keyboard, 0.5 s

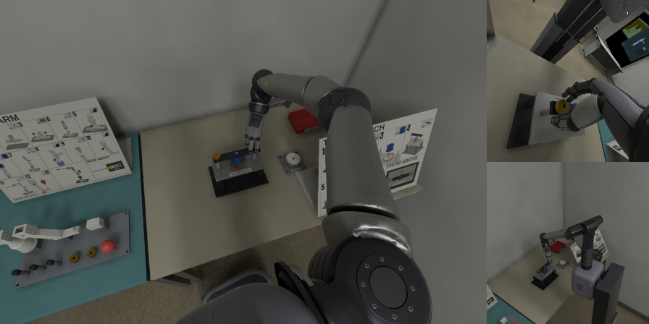R 43 572 432, 0 100 -1, -30 -1 -95, 38, tips 13 13 104, 21 64 106, 5 65 105, -8 34 55. Base. Head -24 57. Camera 743, 0 84 54, 100 0 0

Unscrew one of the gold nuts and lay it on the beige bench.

> f1 s1 e51 l1
